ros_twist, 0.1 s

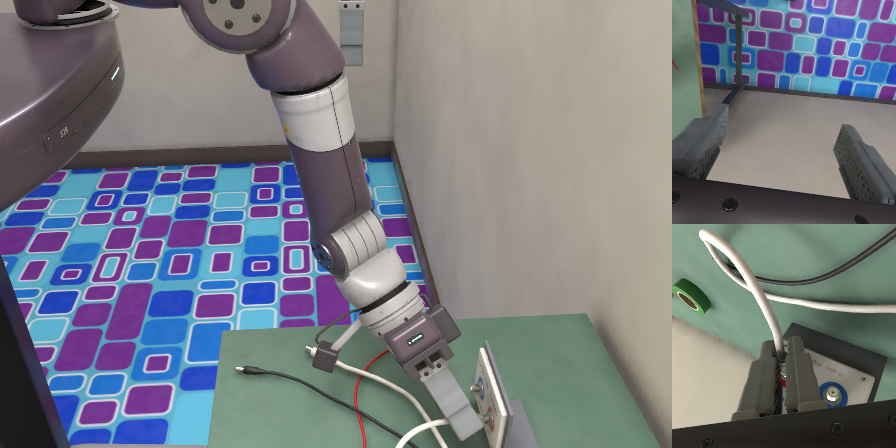R 564 -251 860, 54 -47 -70, -7 80 -59, 11. L 446 171 1119, 0 0 -100, 0 100 0, 94. Base. Camera 450 -711 1410, -3 83 -55, 100 2 -1

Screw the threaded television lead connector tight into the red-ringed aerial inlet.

right_twist: {linear: {x: 0.005, y: 0.003, z: 0.006}, angular: {x: 1.22, y: 0.06, z: -0.02}}
right_gripper: {position: 0.008}
left_twist: {linear: {x: -0.002, y: -0.004, z: 0.001}, angular: {x: 0.00, y: 0.00, z: 0.00}}
left_gripper: {position: 0.094}
cmd_vel: {linear: {x: 0.000, y: 0.000}, angular: {z: 0.00}}
